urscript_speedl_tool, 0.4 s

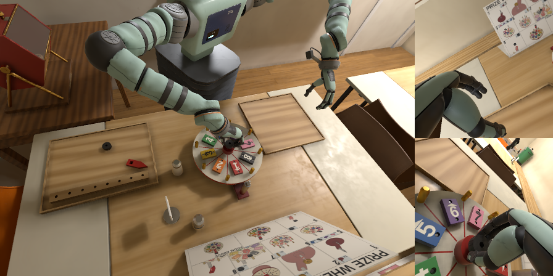R 121 603 380, -2 100 -1, 100 2 1, 24, tips 13 20 104, 17 57 105, 4 57 105. L 435 514 529, -27 96 -13, -40 1 92, 57, tips 13 -4 104, 18 -74 105, 4 -74 105. Base. Camera 706, 5 83 55, 100 -7 0

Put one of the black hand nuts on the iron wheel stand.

speedl(in_tool([0.003, 0.003, 0.001, 0.00, 0.01, 1.43]), a=5) # right
rq_move(227) # right
set_thumb([0.000, -0.004, 0.000]) # right
set_index([0.000, 0.000, 0.000]) # right
set_middle([0.000, 0.000, 0.000]) # right
speedl(in_tool([0.000, 0.000, 0.000, 0.00, 0.00, 0.00]), a=5) # left
rq_move(72) # left
set_thumb([0.000, 0.000, 0.000]) # left
set_index([0.000, 0.000, 0.000]) # left
set_middle([0.000, 0.000, 0.000]) # left
set_base([0.000, 0.000, 0.000])
